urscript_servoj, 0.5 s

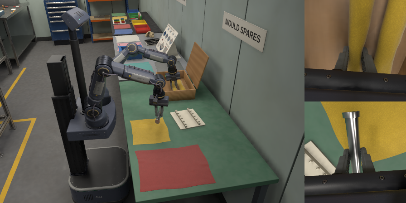R joints -1 19 -6 91 -19 69 -73, 466 -298 103, 0 0 -100, -97 26 0, 21. L joints 4 53 18 57 -37 72 -72, 643 196 26, 9 0 -100, 100 0 9, 24. Torso joints 407. Base. Camera 314 -1564 948, 8 86 -51, 99 -10 -2
servoj([-0.0237, 0.3336, -0.1124, 1.5922, -0.3344, 1.2019, -1.2718]) # right
rq_move(206) # right
servoj([0.0705, 0.9329, 0.3198, 0.9927, -0.6459, 1.2568, -1.2608]) # left
rq_move(200) # left
set_torso([0.407])
set_base([0.000, 0.000, 0.0000])

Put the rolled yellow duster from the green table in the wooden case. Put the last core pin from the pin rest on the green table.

servoj([-0.0245, 0.3317, -0.1120, 1.5908, -0.3341, 1.2049, -1.2719]) # right
rq_move(255) # right
servoj([0.0710, 0.9364, 0.3187, 0.9921, -0.6462, 1.2555, -1.2608]) # left
rq_move(165) # left
